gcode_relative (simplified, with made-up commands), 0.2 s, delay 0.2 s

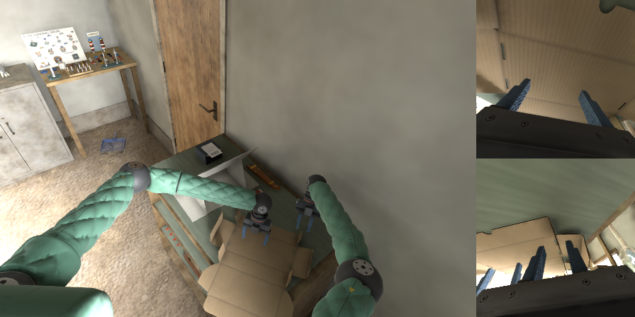R 923 -134 95, -49 -9 -87, 18 -98 0, 37. L 773 29 59, -21 -4 -98, 18 -98 0, 89. Base. Camera 166 -212 1135, 64 36 -68, 53 -85 4

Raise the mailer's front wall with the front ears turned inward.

T1 G91 G1 X-9.3 Y-0.6 Z-18.3 A0.1 B0.2 C0.0 S25.7
T2 G91 G1 X1.2 Y-1.3 Z-15.0
